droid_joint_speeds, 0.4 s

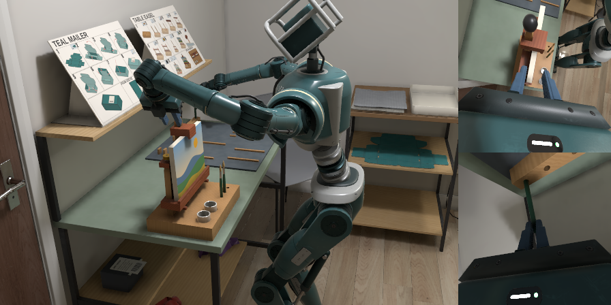R joints 87 58 -106 59 -125 28 -126, 679 -560 134, 76 -31 -57, 38 92 0, 8. L joints -16 108 34 92 -37 96 109, 381 358 366, 1 -58 -82, -100 0 -1, 32. Torso joints 373. Base. Camera -198 1585 835, 29 -87 -39, -95 -30 -3

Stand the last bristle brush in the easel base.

[0.13, 0.04, 0.03, 0.06, 0.11, 0.12, -0.15, 1.00, 0.00, 0.00, 0.00, 0.00, 0.00, 0.00, 0.00, 0.71, 0.000, 0.000, 0.000, 0.000]
